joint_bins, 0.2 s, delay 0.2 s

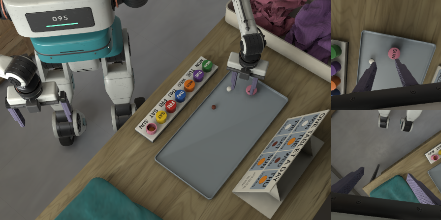R joints 121 17 -96 79 -62 98 -118, 465 -57 282, 0 0 -100, 0 100 0, 128. L joints 75 104 -83 100 92 -81 -29, 292 584 50, 0 -1 -100, 43 90 0, 56. Torso joints 312. Base. Camera 1179 257 1562, -48 3 -88, 11 99 -3

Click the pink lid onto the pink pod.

128 128 128 128 128 128 128 255 127 129 128 124 129 129 124 111 128 128 128 128
